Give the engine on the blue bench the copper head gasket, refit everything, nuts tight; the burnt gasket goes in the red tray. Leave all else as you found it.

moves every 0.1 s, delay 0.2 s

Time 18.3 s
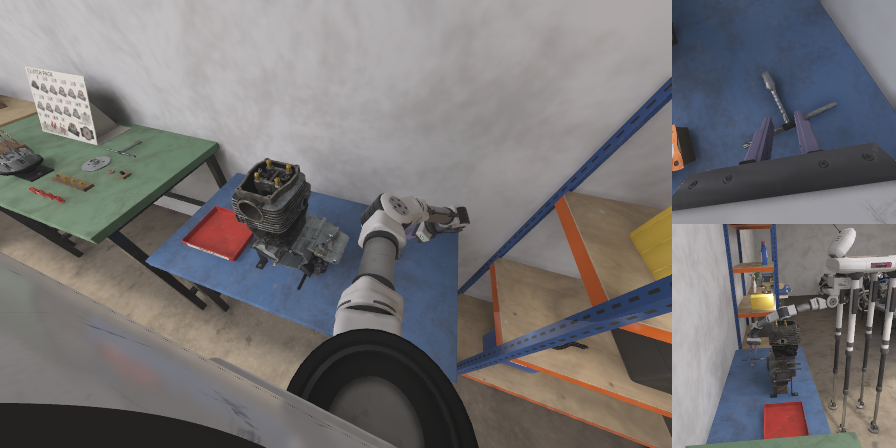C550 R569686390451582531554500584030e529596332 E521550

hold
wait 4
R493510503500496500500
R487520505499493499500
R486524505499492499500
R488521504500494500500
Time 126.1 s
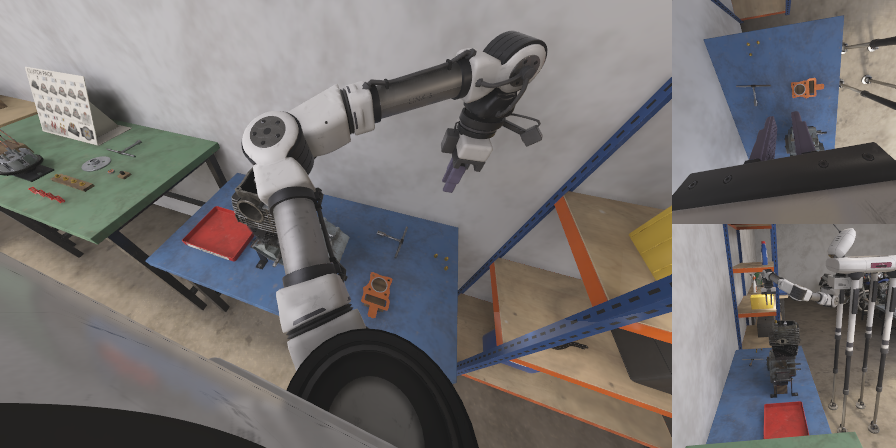C550 R558583349500600500469500405022e475549325 E521550

R439496516499512501500e458498474
R439499517499510501500e462502475
R439500517500510501500e465497472
R439500517500510501500e468500473
R439500517500510500500e472501474
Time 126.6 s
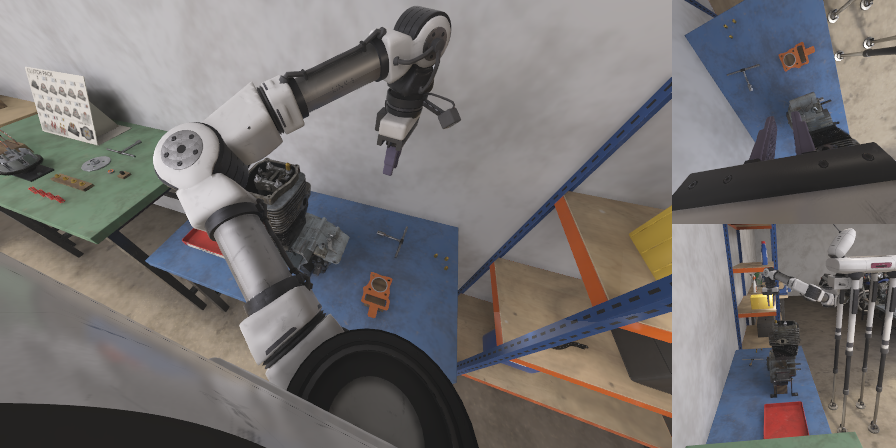C550 R524580357500600500449500414022e453548310 E521550

R439501517500510500500e476497473
R439500517500510501500e480500477
R440500517500510501500e483507483
R440501517500510500500e486502483
R441502517500509500500e490494483
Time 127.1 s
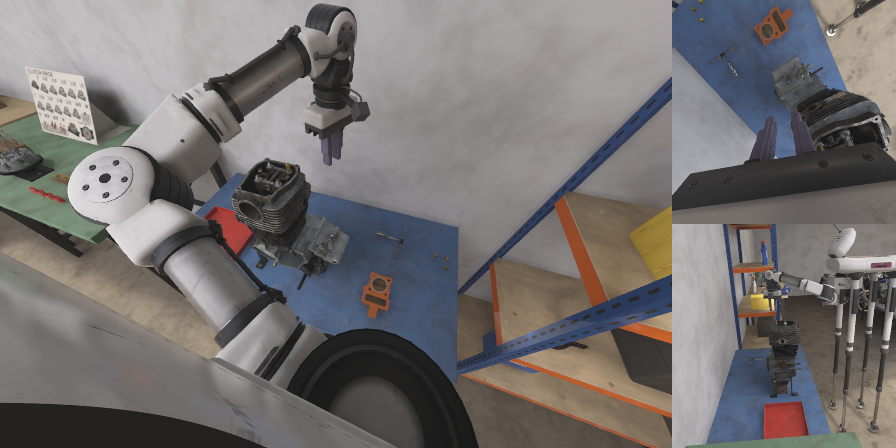C550 R492581365500600500434500425022e440549298 E521550

R450504514500508501500e493498488
R468511508500505501500e494506494
R485514504500503501500e495508498
R496509502
hold
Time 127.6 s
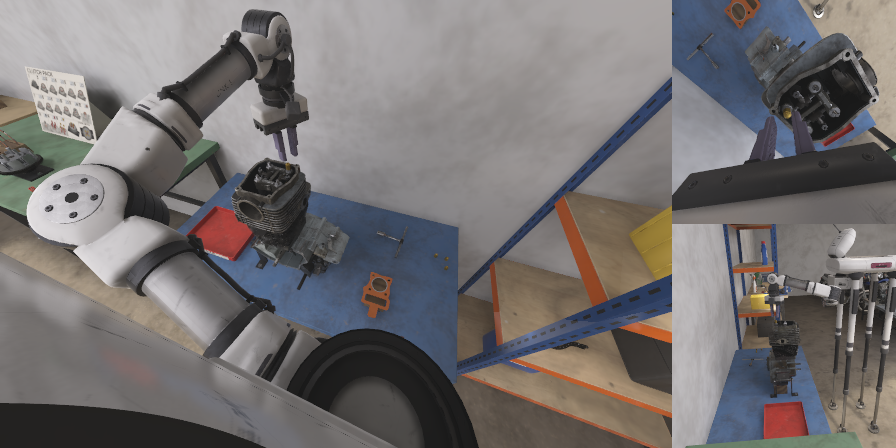C550 R470585371500600499425500434022e436550292 E521550

hold
hold
R500500500
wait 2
R500509499
R499517498500499499478
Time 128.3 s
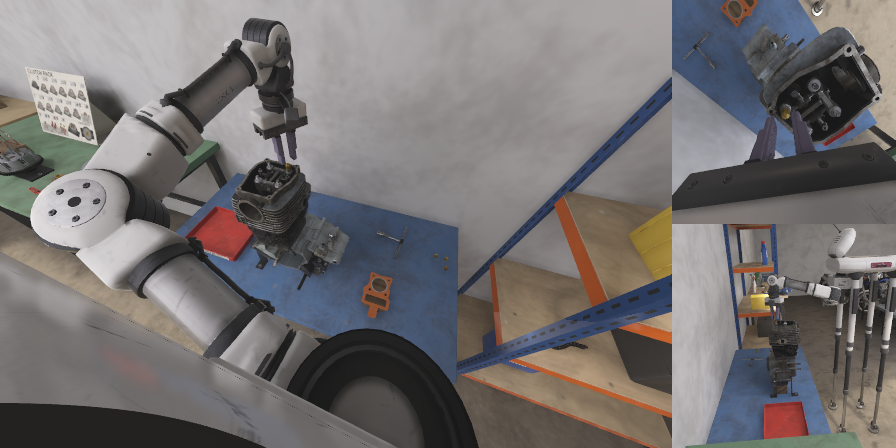C550 R470585371499600500425499434022e436551292 E521550

R499513499
hold
hold
hold
hold
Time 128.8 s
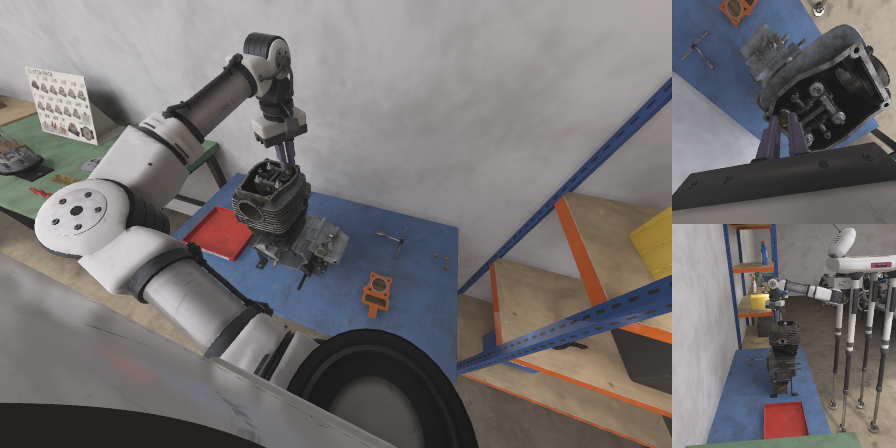C550 R469590370500600500425500433011e434554291 E521550

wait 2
R500500500501478500500e501493497
R500500500501455500500
R501500500501444500500e502488496
R501500500501443500500e502486495
R501500500501443499500e502486494
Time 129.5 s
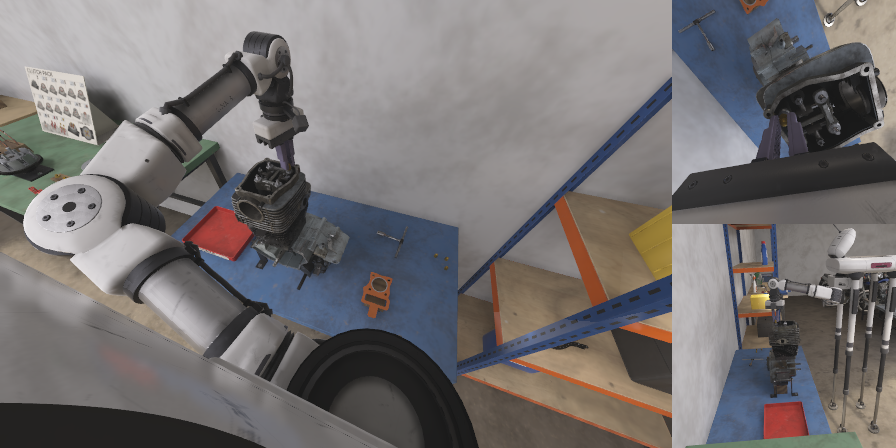C550 R469590370500600500460500408011e435550290 E521550

R501500500501443499500
R501500500501442499500e504485495
R501500500501442499500e502492498
R501500500501442500500
R501500500500443500500e500500500
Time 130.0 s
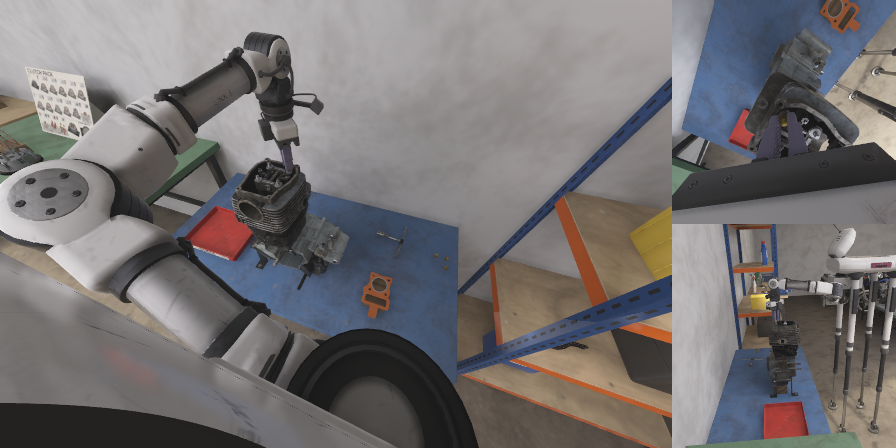C550 R469590370500600501562500421011e437544288 E521550

R501500500501443499500e498506501
R501500500501442499500
R501500500501442499500e500501500
R501500500501442499500
R501500500501443499500
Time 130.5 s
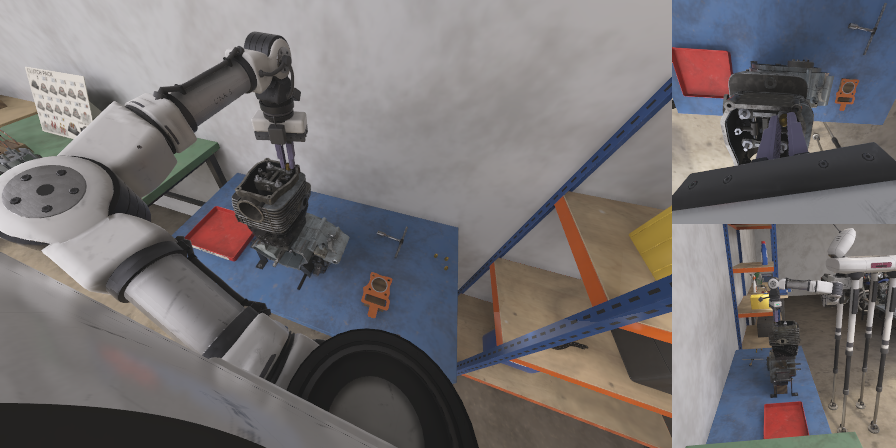C550 R469590370500600501599500517011e437544288 E521550

R501500500501443499500e499502501
R501500500501442499500
R501500500501442499500e499504502
R501500500501444499500
R501500500501450499500
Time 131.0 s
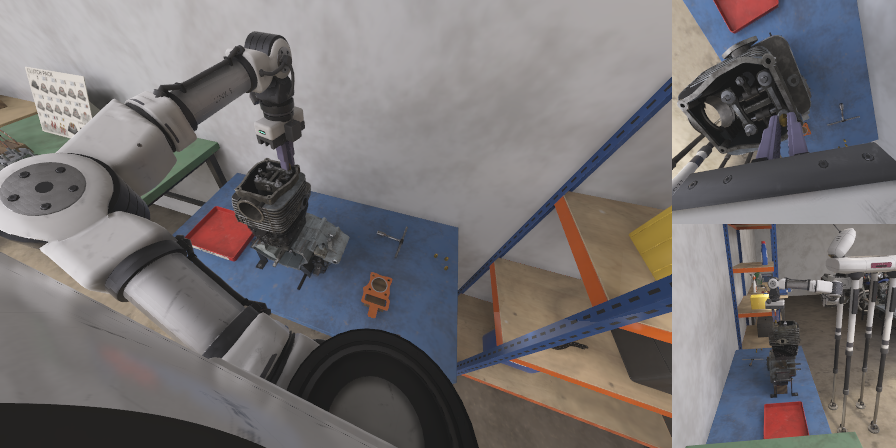C550 R469590370499600500532500595011e437543288 E521550

R501500500500469499500
hold
hold
hold
R501494500e499505502
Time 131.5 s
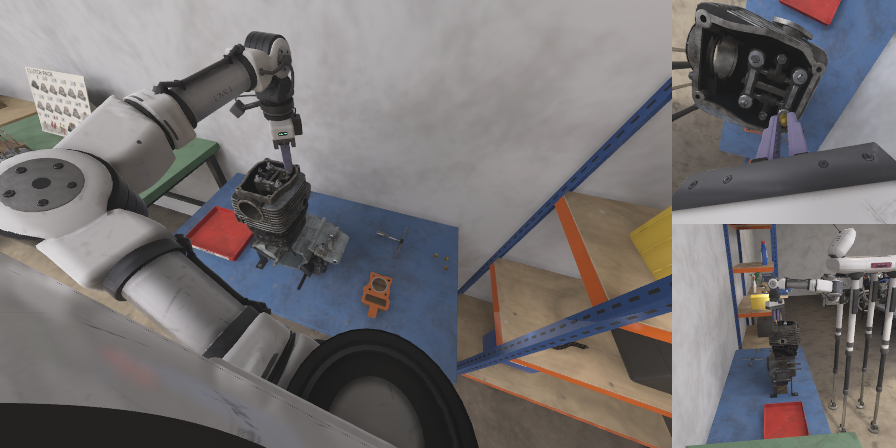C550 R469590370500600500474500597011e437542288 E521550

R502486500e498509504
R505478499500501500500
R511474496500503500500
R531481491500509500500
R551492487500514500500e510492508
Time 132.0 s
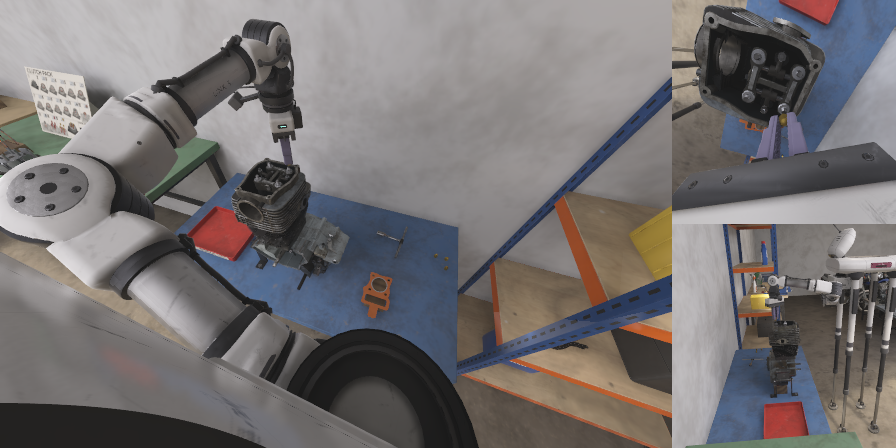C550 R471583370500600500475500597011e438542289 E521550

R560499485500516501500e512493512
R561500484500516500500e514494515
R561500483500516499500
R561501483500517500500
R562501483500517500500e523496523
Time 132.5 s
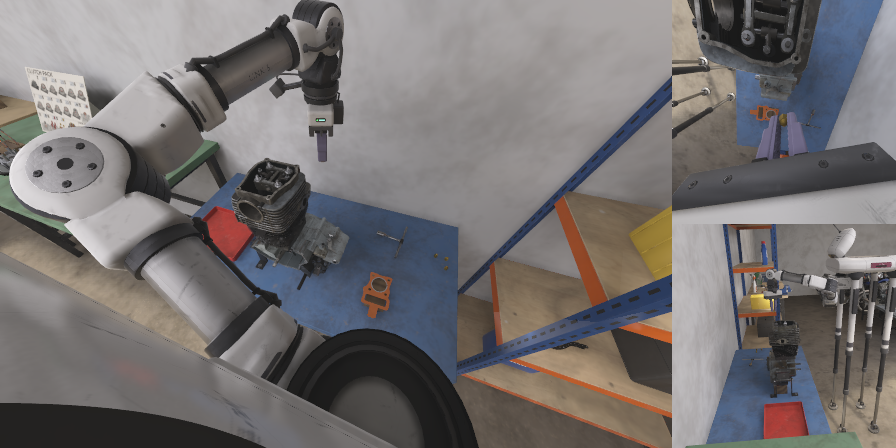C550 R499579363499600501501499600011e445539296 E521550

R562501484499516500500e527495524
R561500484499516499500e529502528
R561502484500517499500e531513534
R561507486500519499500
R560513488500521500500
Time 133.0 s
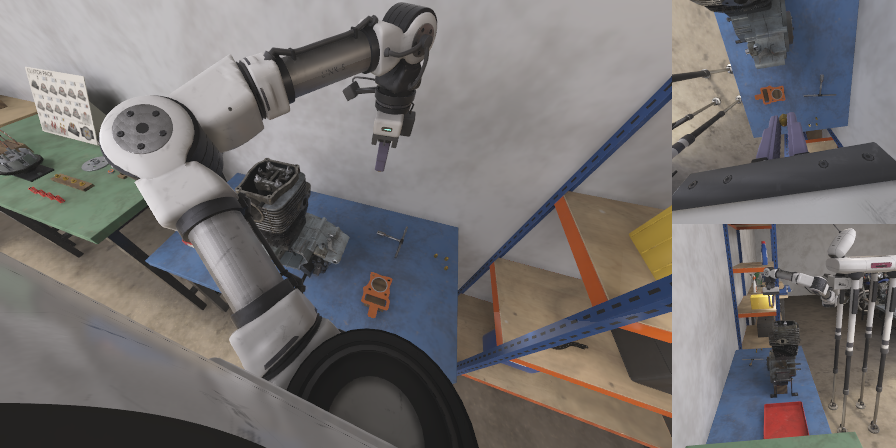C550 R532579355500600500532500595011e459540311 E521550

R558521492500523500500
R555528495500525500500e541514525
R550537499500528500500e538520523
R544543503500529499500e535525521
R537549507500529499500e530530518
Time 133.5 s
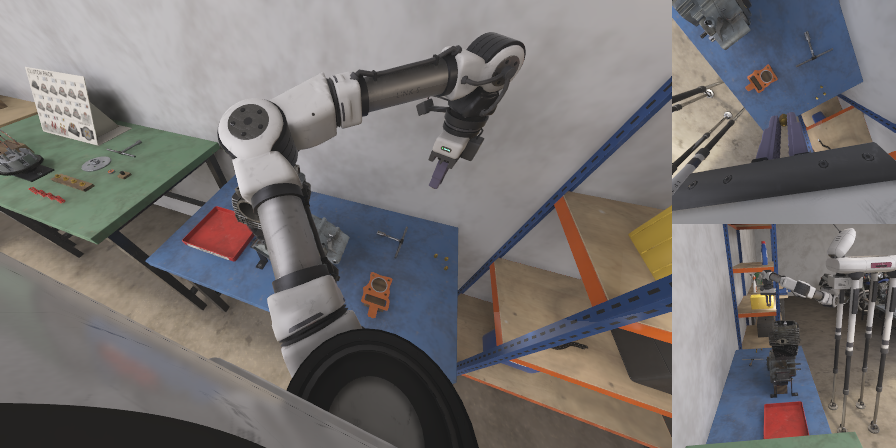C550 R563590350499600500568501573011e482547326 E521550

R532554510501529500500e527532515
R529556512501529500500e526534513
R527556513500529500500e524532510
R526556513500529500500e525533508
R525557513500529500500e527532506
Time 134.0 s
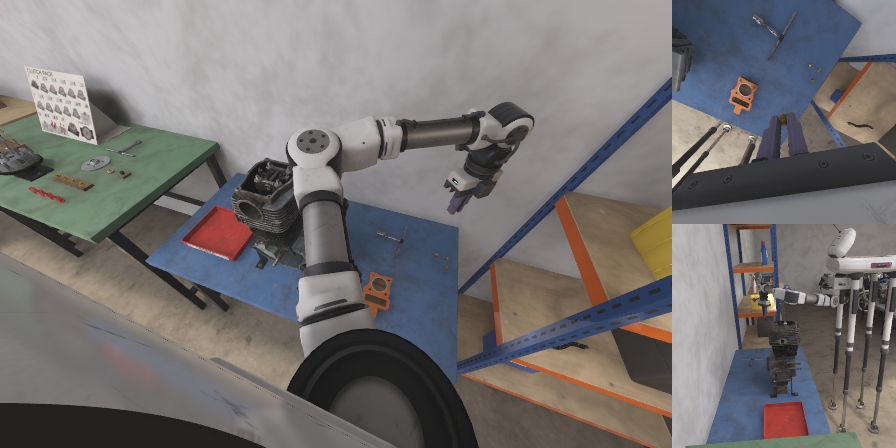C550 R582618354499600500596500527011e497564334 E521550

R524558512501527499500e526531504
R521559511501524499500e522531502
R517560509501519500500e519532499
R512562507500514500500e518533498
R508563505500509499500e515533497
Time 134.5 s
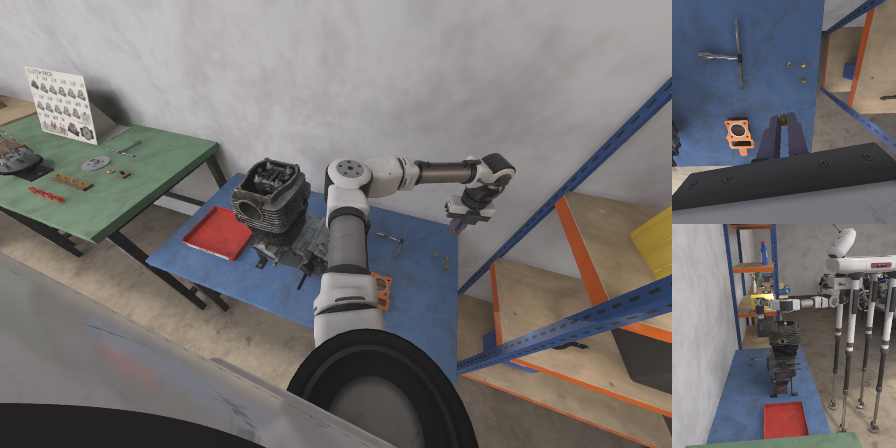C550 R595649360500600500598500478011e511581336 E521550

R504564504501505499500e512534496
R501562504501502500500e511531494
R499560502e509531492
R498549501e508526493
R499536501e506519494
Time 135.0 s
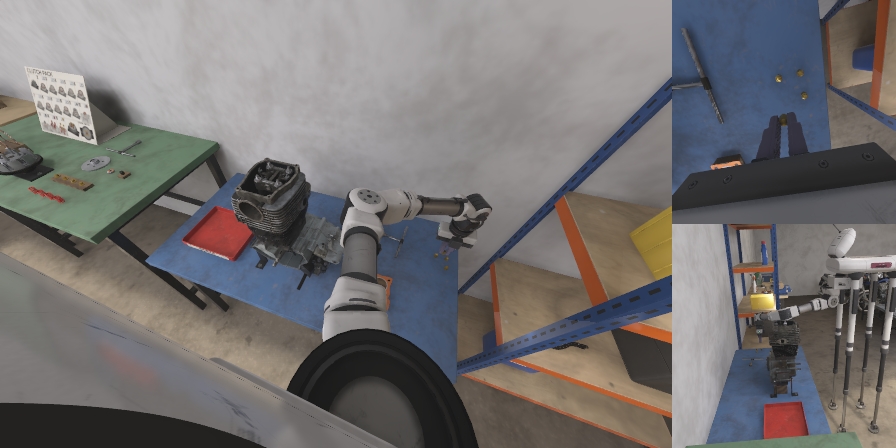C550 R599683362499600500594501466011e519599333 E521550

R499522501e504512496
R500513501e502507497
R500509501e502504498
R500508500
R499505500
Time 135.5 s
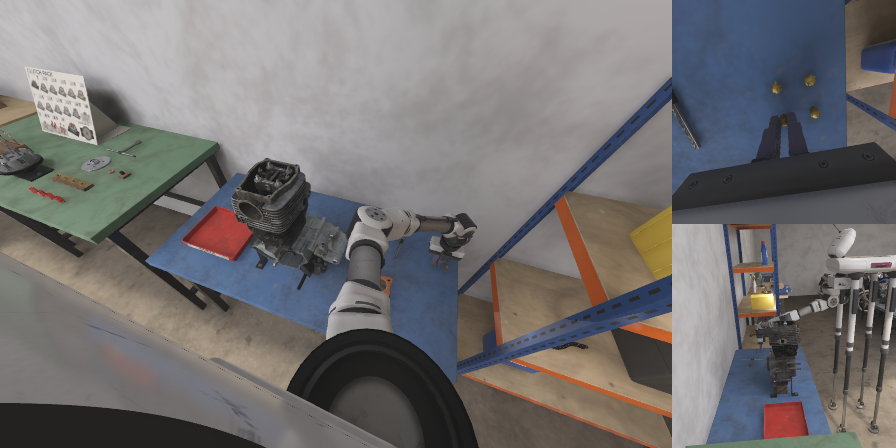C550 R598698362500600501594501466011e522605331 E521550

hold
hold
R500501500
hold
hold
hold
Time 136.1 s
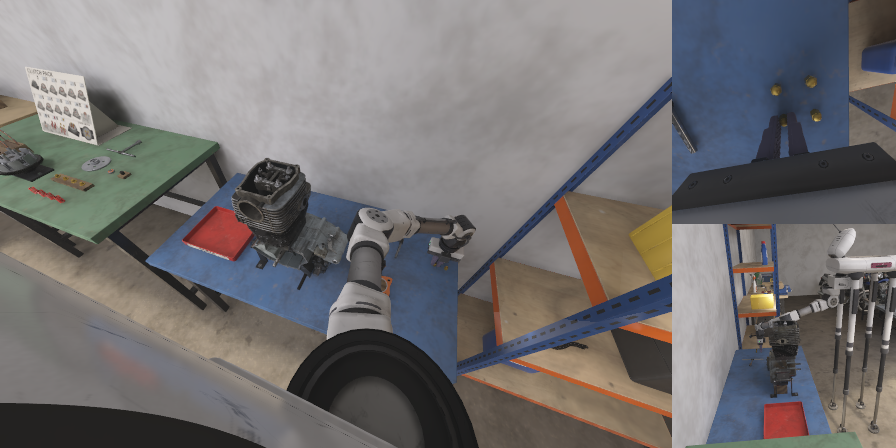C550 R599699362500600501594501466011e522606331 E521550

R500500500
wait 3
R500500500500500500514
R500500500500500500511
hold
hold
R500497500
R499487500
R499473501500500500540
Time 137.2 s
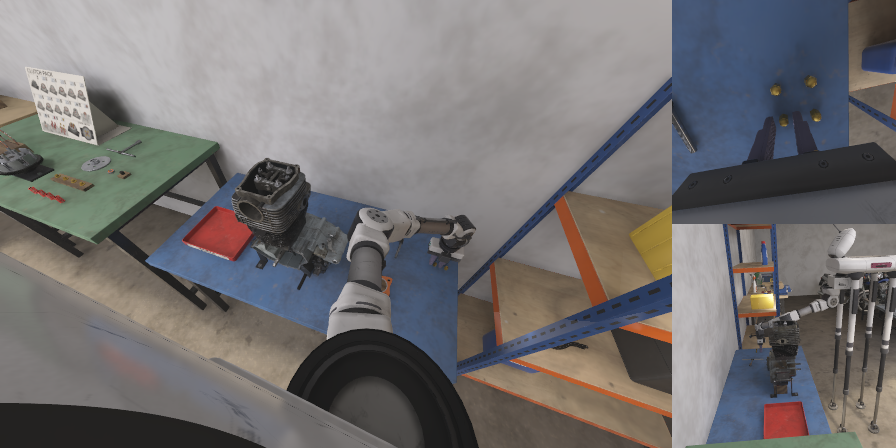C550 R599699362500600501594501466022e522606331 E521550

R500457500500500499540e489477508
R500445499499500500540e488471508
R497438499499500500540e487467508
R495437498499500500540e484466506
R490437496500500500540e481468505
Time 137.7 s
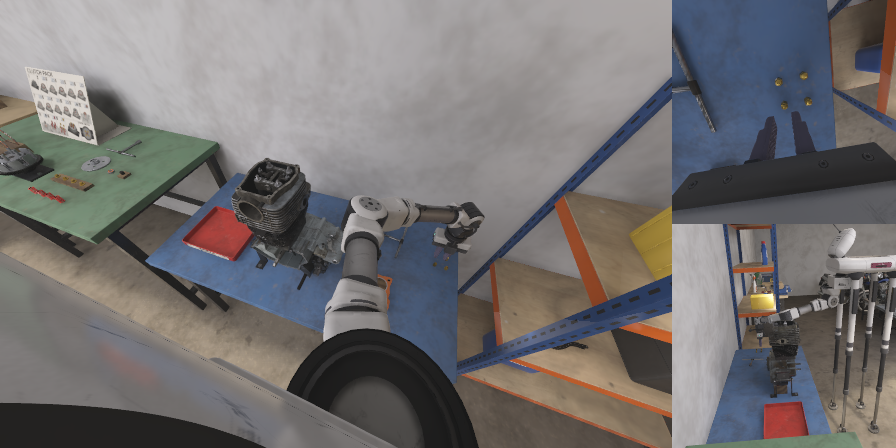C550 R598678362500600500594500466035e516593335 E521550

R485439494500500500527e477469503
R480440492e475468502
R477441491e473466499
R475443489e473468497
R475441489
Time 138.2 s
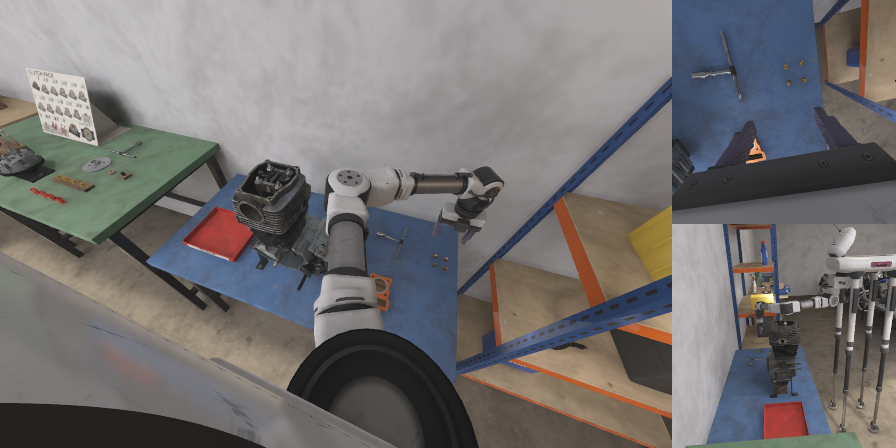C550 R591645359501600501594499466083e503576336 E521550

R475441490
R475443490e476472492
R474443490e477469490
R472443490499500501500e478472489
R466446492e474476487
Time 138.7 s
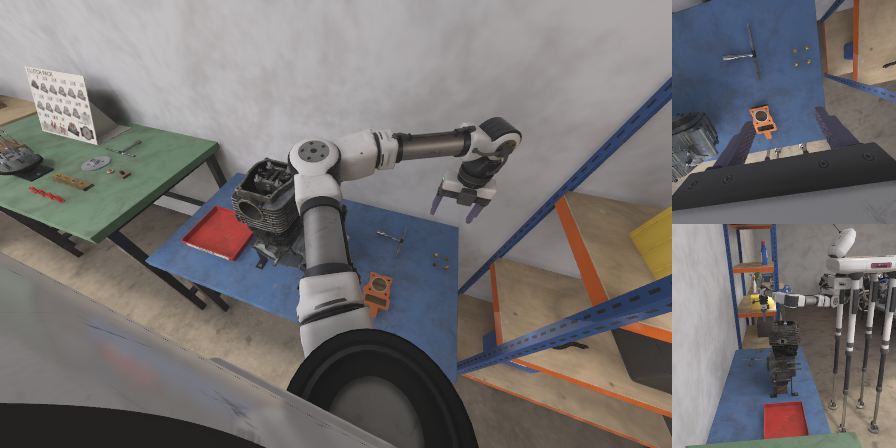C550 R577613353501600501594499466083e489559332 E521550

R460451494e469479484
R453458497e464483481
R448465500e460489479
R443473503e458496478
R439482506e457496474
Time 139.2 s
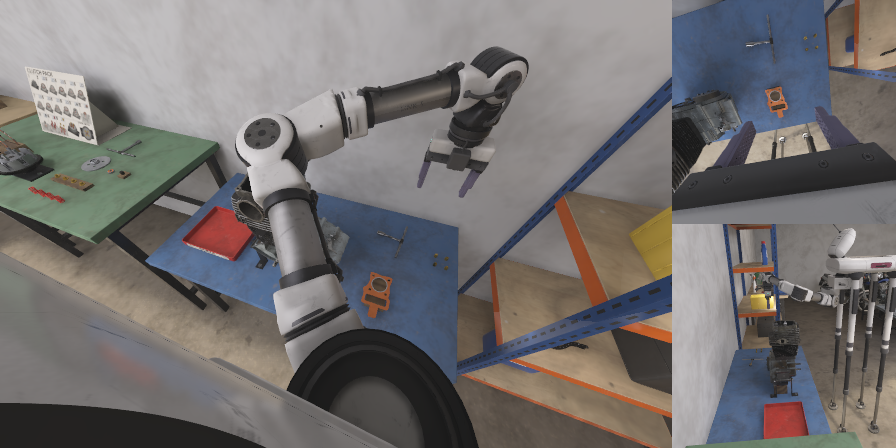C550 R556587350500600500594500466083e471549323 E521550

R437490508e456491467
R436495510e459495466
R436498510e463505470
R436500511e467500467
R436500511e471495465
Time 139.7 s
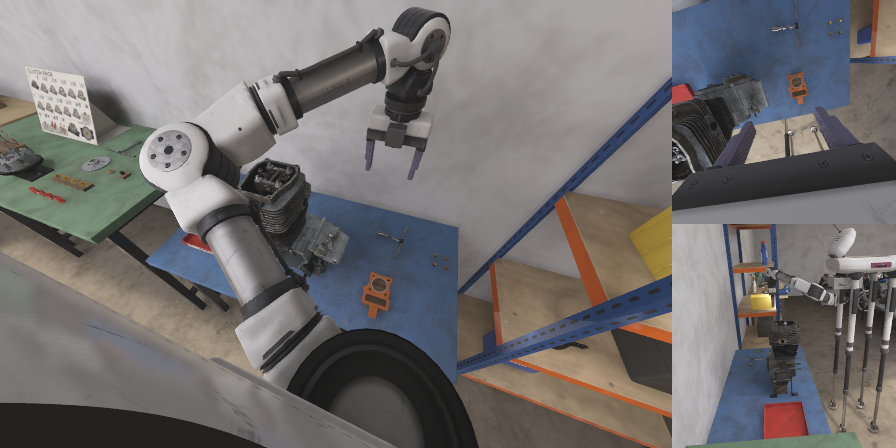C550 R523580353501600500594499466083e449548306 E521550

R436499510e475500469
R437499510e479505474
R437500510499499501500e484496472
R437500510e487494473
R438499509e489499480
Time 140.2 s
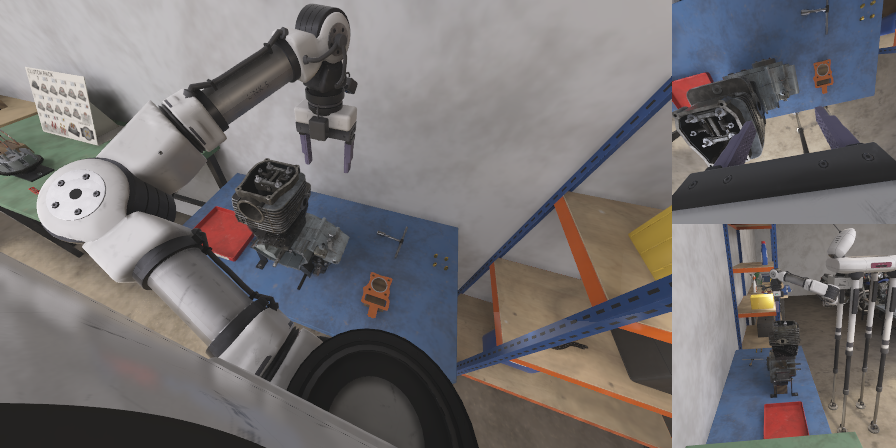C550 R489580358501600500594499466083e436548289 E521550

R442502509e489507485
R452507508e491509490
R472516505e493511494
R490520502e495510496
R498514501
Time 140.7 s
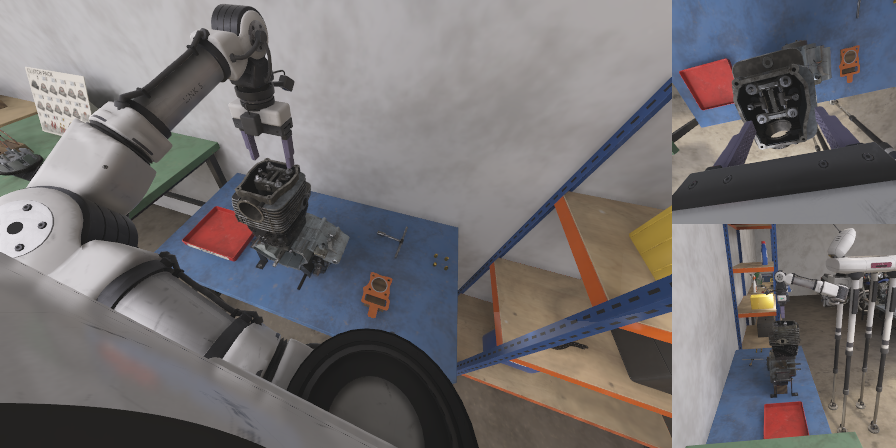C550 R459582362501600499594499467083e431551282 E521550

R500504500
hold
hold
hold
hold
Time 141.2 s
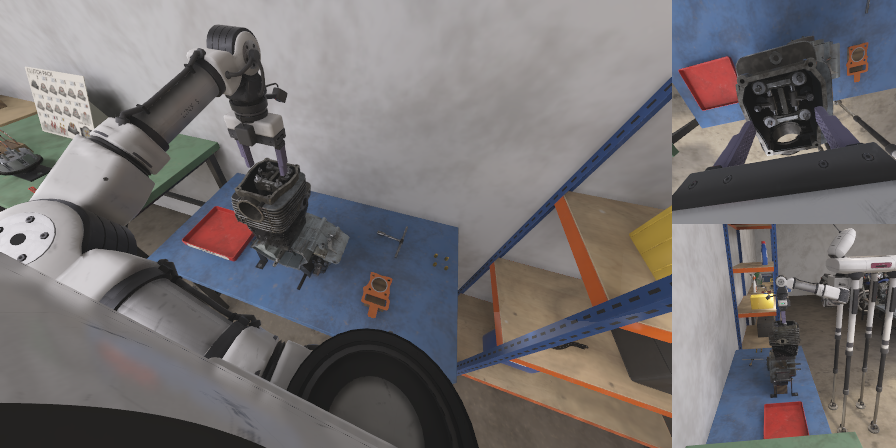C550 R458586362500600500594500467083e430552281 E521550

hold
R501507500
R502513500
R501515500
R501514499500501500500
R500513499
R500511500501500500527
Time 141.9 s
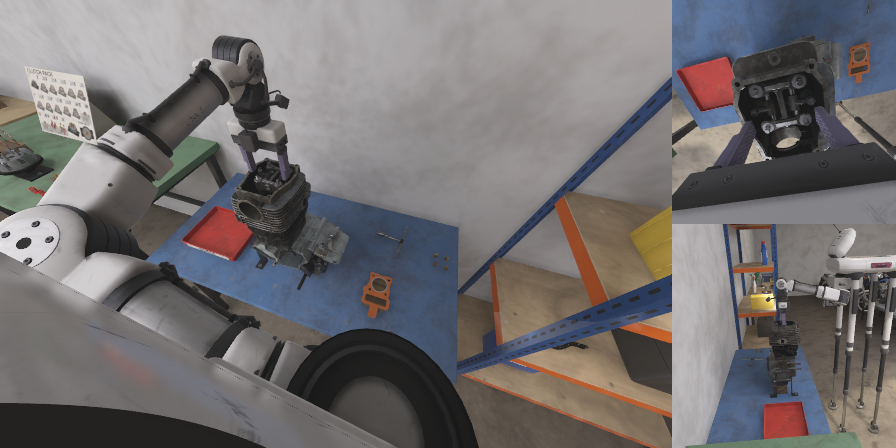C550 R459591362500600500594500467083e429556281 E521550

R500508501
R500504500500500500500
hold
hold
hold
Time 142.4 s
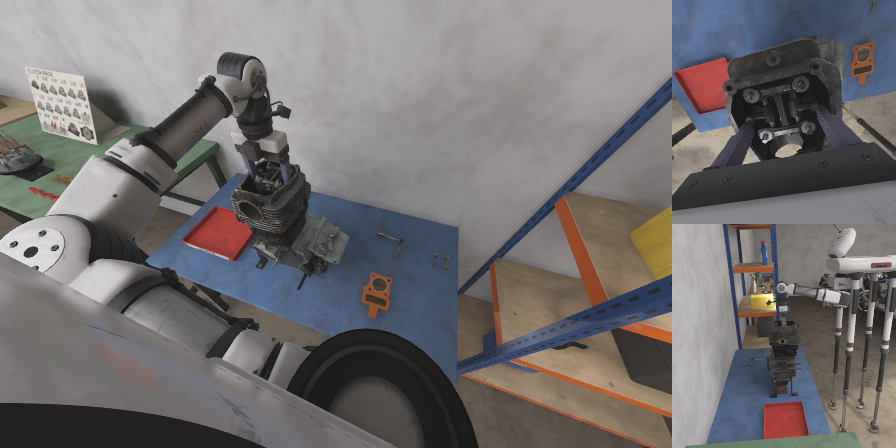C550 R459595362500600500594500466088e428558281 E521550

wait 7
R501499500
R501496500
R501492500e502492500
R500488500
R500482499
R500475499
R501469499
R501465499
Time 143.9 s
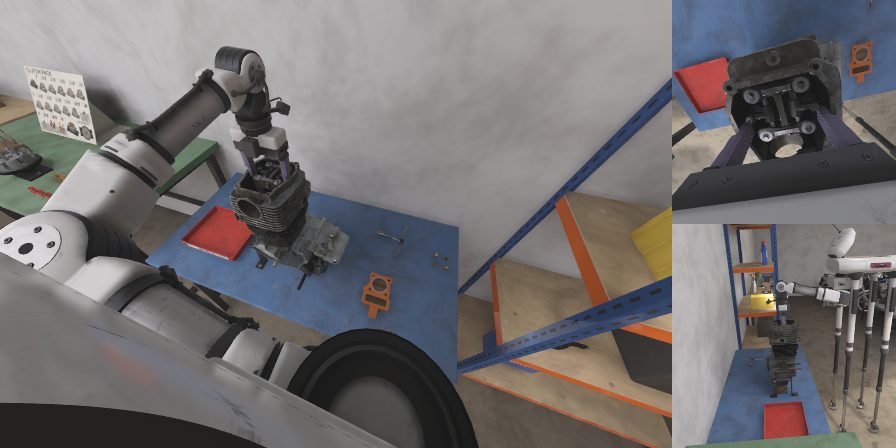C550 R459591362500600500594500466088e429555281 E521550

R501464499e508480502
R500463499
R500463498
R500463499
R501464499
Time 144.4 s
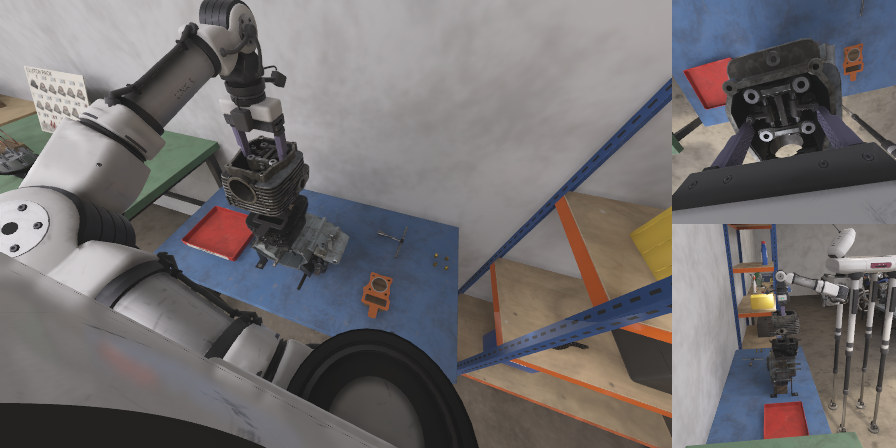C550 R459576362500600500594500466088e432547282 E521550

R503464498
R510466494
R514473493
R510484495
hold
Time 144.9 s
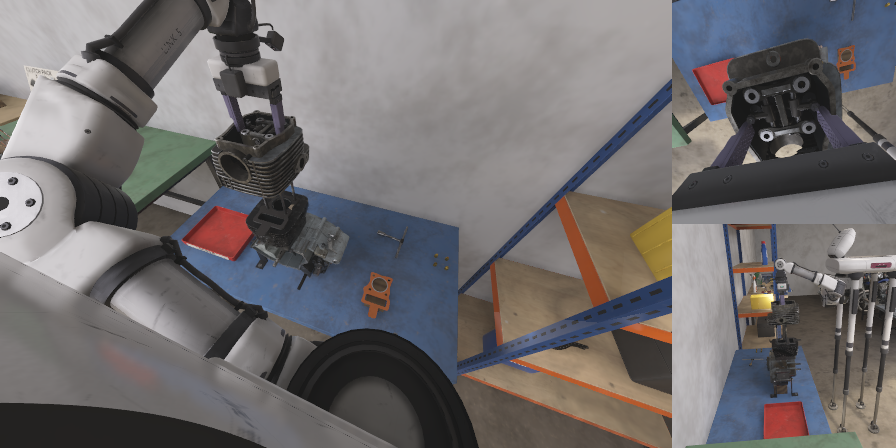C550 R462561361500600500594500466088e436541284 E521550

hold
R499493498
hold
hold
R500493499
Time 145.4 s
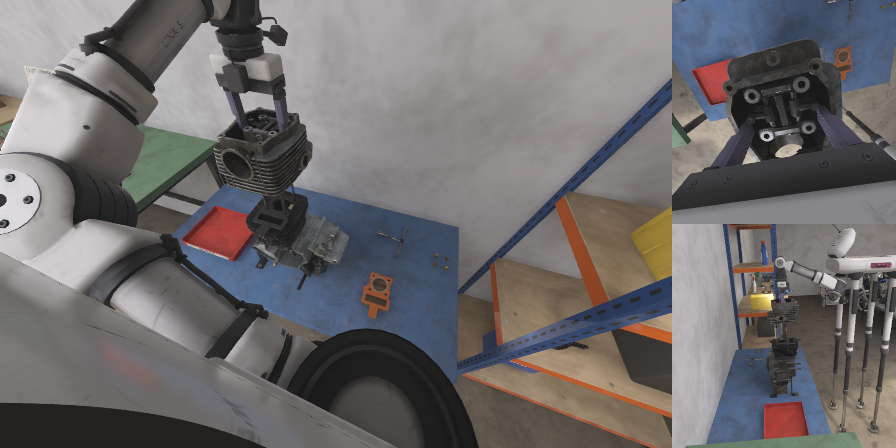C550 R463561361500600500594500466088e436541284 E521550

hold
hold
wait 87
R510493498e503501507
R521493498
R534493498
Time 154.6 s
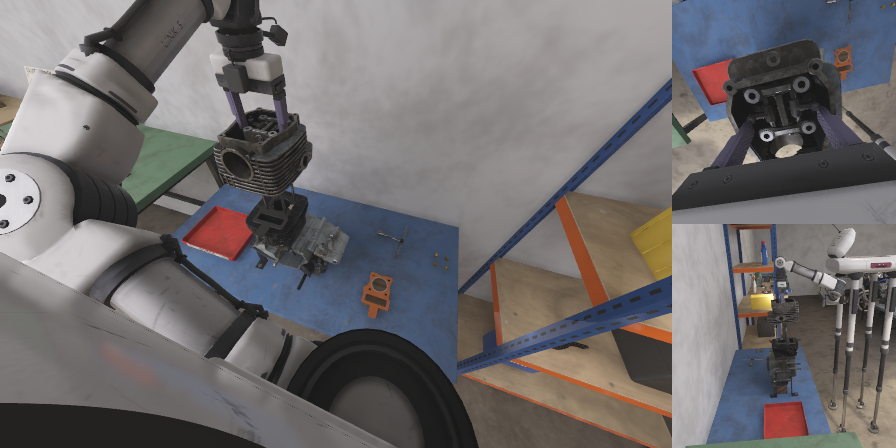C550 R463561361500600500594500466088e436541285 E521550

R541493497
R546493496e514490513
R548493495e515488513
R548494493e516489514
R548496490e516491514
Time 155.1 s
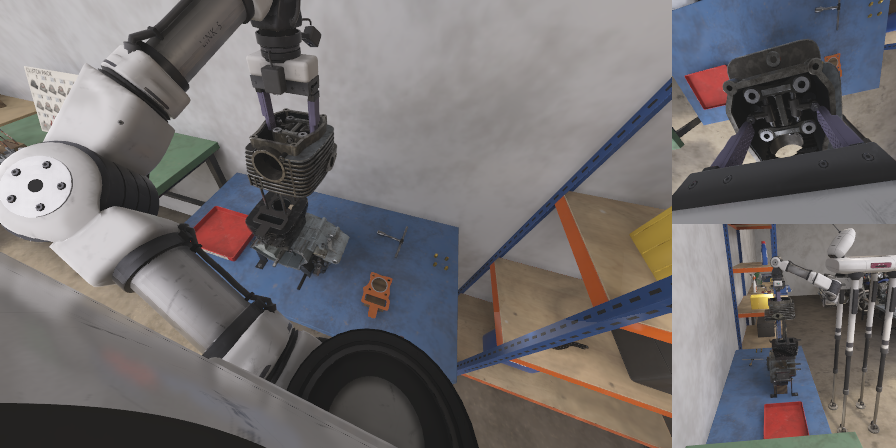C550 R483561360500600500594500467088e441539291 E521550

R548498486e515492512
R548500482e514491510
R547501478e513496513
R546502475
R545504474
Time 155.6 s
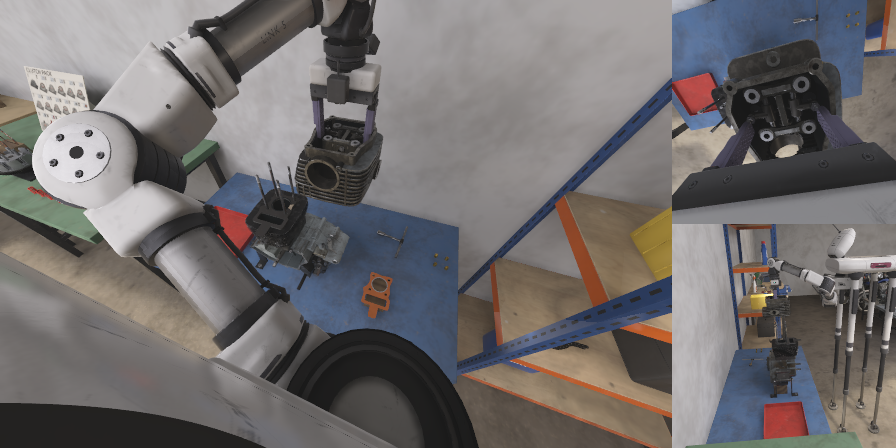C550 R509564354500600500594500467088e448537298 E521550

R544505473
R543508473e517491509
R541511472e518492510
R538515471e517507519
R535518470501501500500e517510521
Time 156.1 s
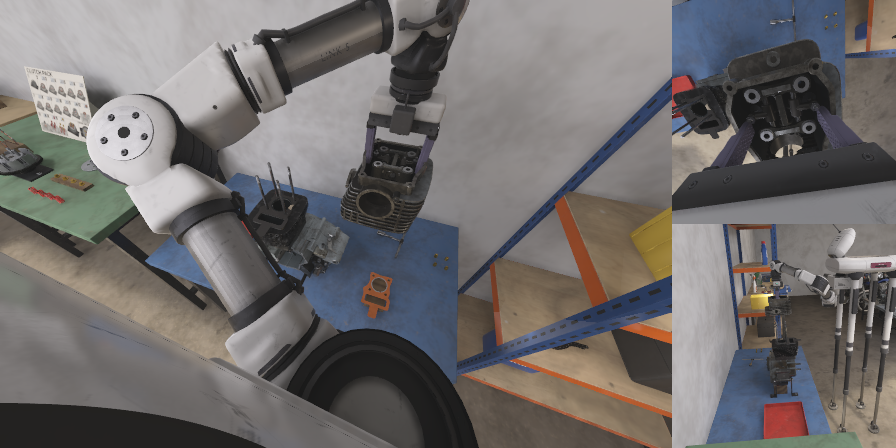C550 R534571341500600500594500467088e456535305 E521550

R532522470e517505516
R529524470e519509518
R527527470e520517522
R525529471
R522531470
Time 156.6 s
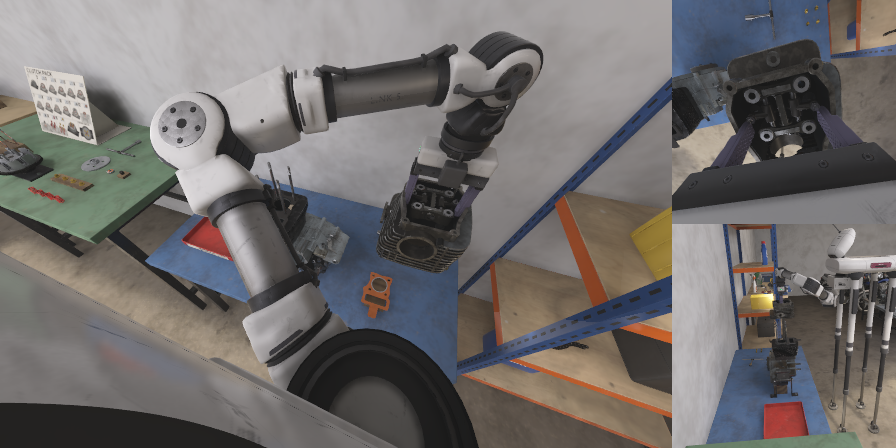C550 R552586325500600501594500466088e465542316 E521550

R520531469e522512517
R519531470e525522521
R520532471499500500500
R519534472
R517535474
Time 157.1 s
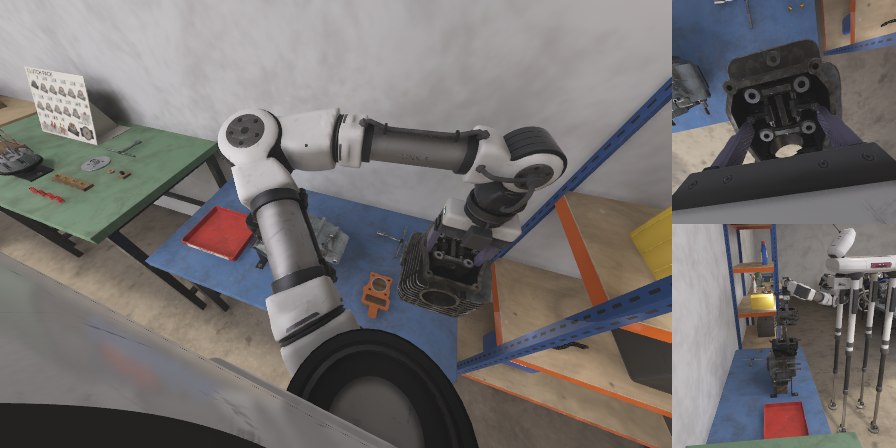C550 R564607309500600501594500467088e478552326 E521550

R514536477
R512536481e528510509
R509536486e523512508
R506535490e518516507
R503535493e514519506
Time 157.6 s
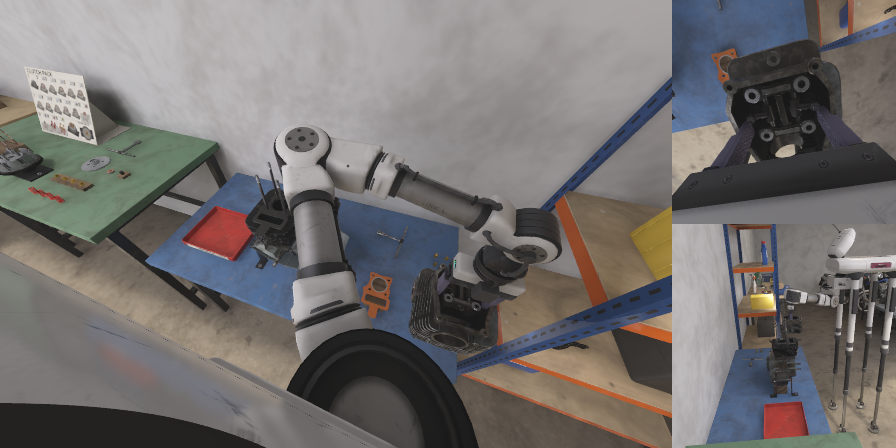C550 R573631297500600500594500467088e492559332 E521550

R502535495e512518505
R501536498e510518504
R499536499e507521503
R499534500e507521502
R498531500e506519501
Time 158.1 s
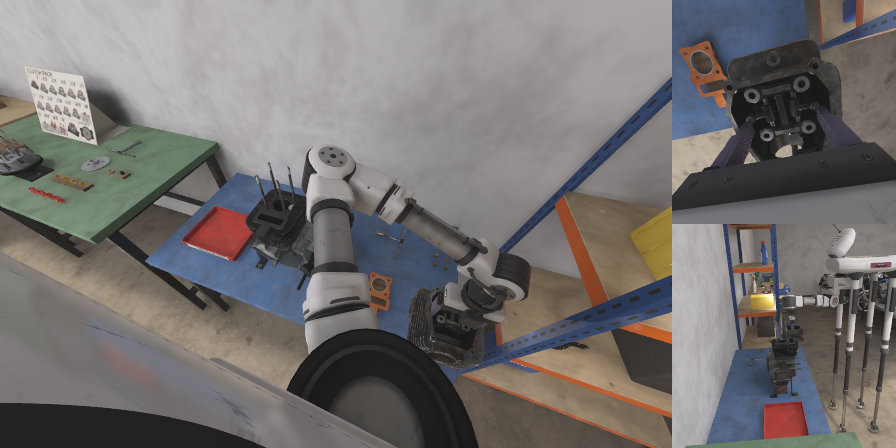C550 R575655295500600500594500467088e499572335 E521550

R499523500e504514501
R499515500
R499506499
R498503499
R499501499
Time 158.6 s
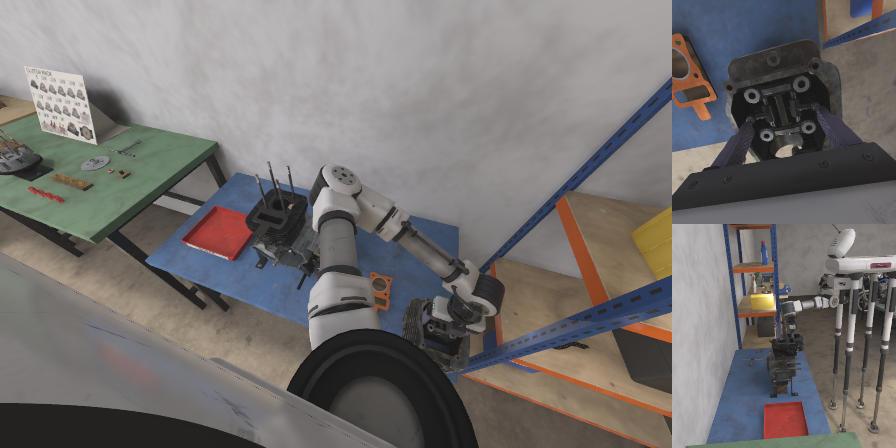C550 R575671295500600500594500467088e501581335 E521550

R500501500
R500502500
R500502500
R499504500e501500500
R499506500
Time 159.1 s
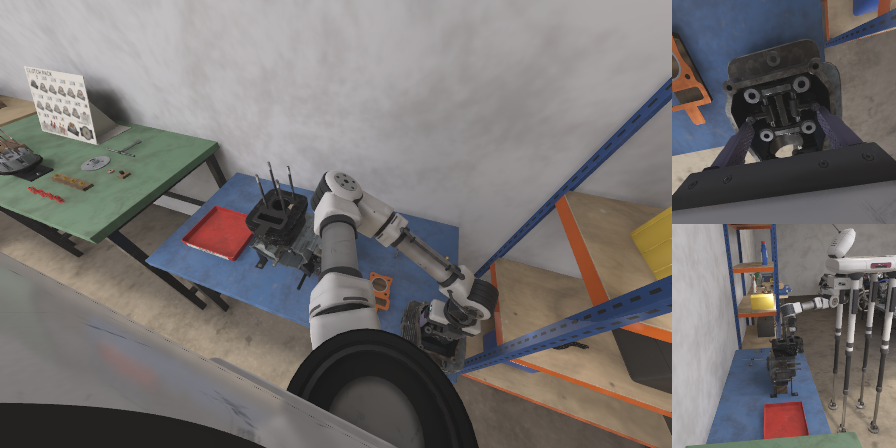C550 R575675295499600500594501467088e502584336 E521550

R499507500
hold
hold
hold
hold
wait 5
